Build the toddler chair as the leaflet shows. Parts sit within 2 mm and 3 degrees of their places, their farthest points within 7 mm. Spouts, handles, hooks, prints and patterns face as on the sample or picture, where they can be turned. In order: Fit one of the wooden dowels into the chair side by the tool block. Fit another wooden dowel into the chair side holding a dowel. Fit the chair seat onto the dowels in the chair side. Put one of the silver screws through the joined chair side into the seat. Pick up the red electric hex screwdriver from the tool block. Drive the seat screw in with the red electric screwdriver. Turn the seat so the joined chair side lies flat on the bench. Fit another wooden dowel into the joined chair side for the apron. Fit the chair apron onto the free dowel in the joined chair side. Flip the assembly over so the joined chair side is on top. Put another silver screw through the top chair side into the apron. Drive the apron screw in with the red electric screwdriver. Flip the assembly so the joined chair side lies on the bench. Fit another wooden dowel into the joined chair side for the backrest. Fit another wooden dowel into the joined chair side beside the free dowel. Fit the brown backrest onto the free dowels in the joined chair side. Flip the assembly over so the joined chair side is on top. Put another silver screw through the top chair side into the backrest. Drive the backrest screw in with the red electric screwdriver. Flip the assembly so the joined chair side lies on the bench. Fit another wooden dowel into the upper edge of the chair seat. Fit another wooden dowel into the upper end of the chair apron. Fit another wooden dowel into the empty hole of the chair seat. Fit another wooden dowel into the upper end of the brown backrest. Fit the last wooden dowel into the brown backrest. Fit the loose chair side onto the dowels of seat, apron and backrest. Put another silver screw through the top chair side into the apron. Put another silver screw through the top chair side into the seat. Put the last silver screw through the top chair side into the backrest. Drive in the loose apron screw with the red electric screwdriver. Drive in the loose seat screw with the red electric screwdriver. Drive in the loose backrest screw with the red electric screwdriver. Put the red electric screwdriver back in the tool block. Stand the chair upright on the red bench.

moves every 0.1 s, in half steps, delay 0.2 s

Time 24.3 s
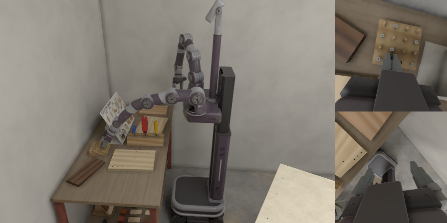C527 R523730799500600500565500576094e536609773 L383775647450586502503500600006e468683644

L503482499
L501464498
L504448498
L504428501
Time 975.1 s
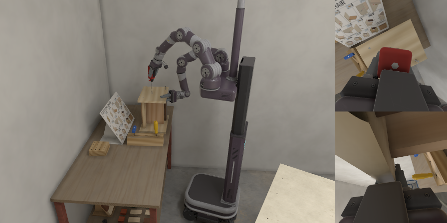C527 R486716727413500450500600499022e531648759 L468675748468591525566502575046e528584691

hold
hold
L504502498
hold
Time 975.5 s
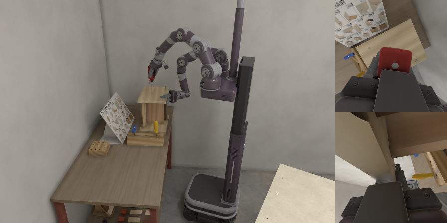C527 R486716727413500450500600499022e531648759 L468675748468591525566502575046e528584691

hold
L504504498
hold
hold
L504506498
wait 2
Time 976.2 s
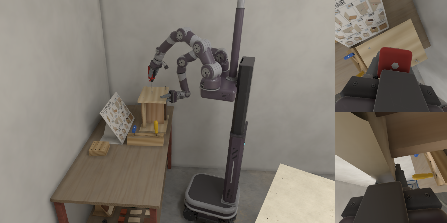C527 R486716727413500451500600499022e531648759 L468675748468591525566502575046e528584691

L504508498
hold
hold
L504510498
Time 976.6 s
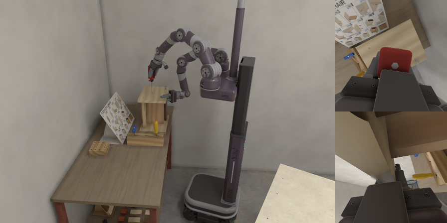C527 R486716727413500451500600499022e531648759 L468675748468591525566502575046e528584691

hold
hold
L504510498
hold
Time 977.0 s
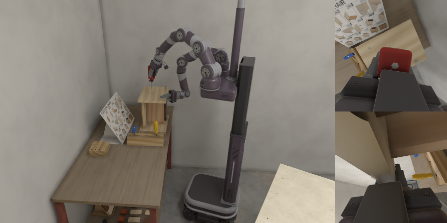C527 R486716727413500451500600499022e531648759 L468675748468591525566502575046e528584691

L504512498
hold
hold
L502512497
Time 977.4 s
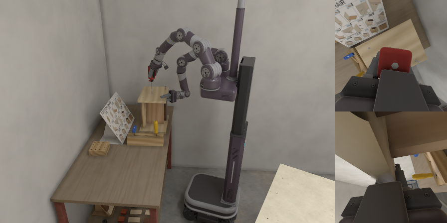C527 R486716727413500451500600499022e531648759 L468676748468591525566502575046e528585691

hold
L504512498
L504514498
hold
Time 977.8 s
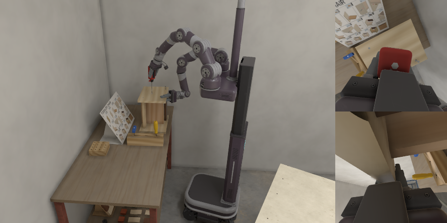C527 R486716727413500451500600499022e531648759 L468676748468591526566502576046e527585691

hold
hold
L503514499
hold
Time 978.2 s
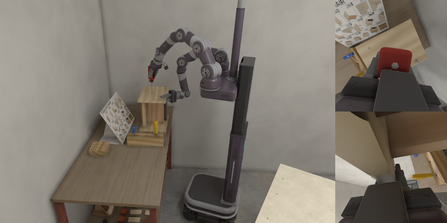C527 R486716727413500451500600499022e531648759 L468676748468591526565502576046e527585691

hold
L504512498
L504514498
hold
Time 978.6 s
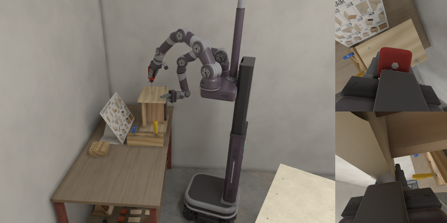C527 R486716727413500451500600499022e531648759 L468677748468591525565502576046e527585692

hold
hold
L504512498
L504512498
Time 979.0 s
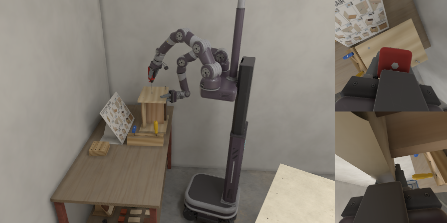C527 R486716727413500451500600499022e531648759 L468677748468591525565502576046e527585692

hold
hold
L504510498
L504510498
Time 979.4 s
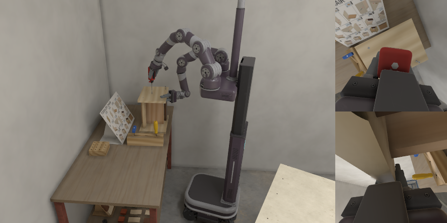C527 R486716727413500451500600499022e531648759 L468678748468591525565502576046e527586692

L504510498
hold
hold
L504508498
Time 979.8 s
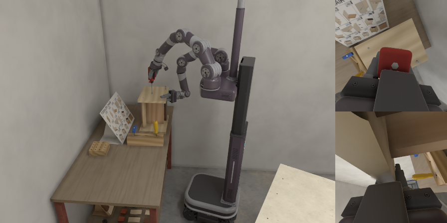C527 R486716727413500451500600499022e531648758 L468678748468591525565502576046e527586692

L504508498
L504508498
L504508498
hold
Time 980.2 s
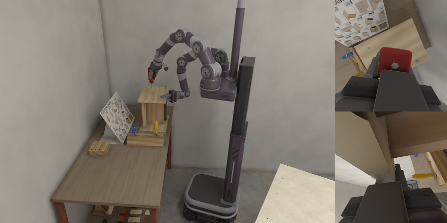C527 R486716727413500451500600499022e531648758 L468679748468591525565502576046e527586692

hold
hold
hold
hold
